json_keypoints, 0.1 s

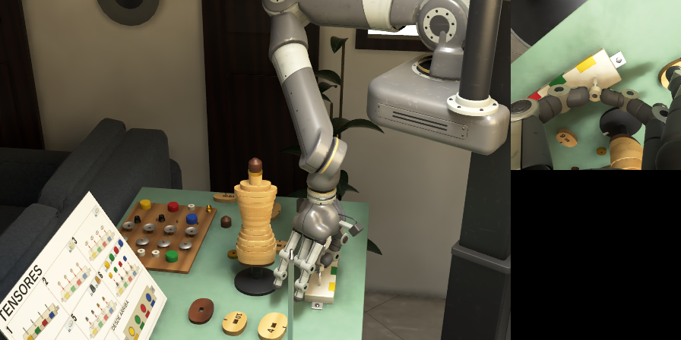R 206 230 69, 0 0 -100, 11 99 0, 13, tips 0 -20 157, 30 101 173, 0 15 159, -30 101 173. Base. Camera -520 1336 981, 56 -69 -45, -78 -63 -1
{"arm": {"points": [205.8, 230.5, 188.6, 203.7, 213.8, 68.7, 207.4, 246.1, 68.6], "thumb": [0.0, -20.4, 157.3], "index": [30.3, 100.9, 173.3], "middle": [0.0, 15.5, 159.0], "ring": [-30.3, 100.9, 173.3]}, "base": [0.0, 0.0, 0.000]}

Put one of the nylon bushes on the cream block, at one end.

{"arm": {"points": [205.7, 230.3, 183.4, 204.3, 220.0, 63.5, 206.5, 239.9, 63.4], "thumb": [0.0, -17.8, 156.3], "index": [30.3, 101.5, 173.2], "middle": [0.0, 12.0, 157.5], "ring": [-30.3, 101.5, 173.2]}, "base": [-0.2, 0.0, 0.000]}
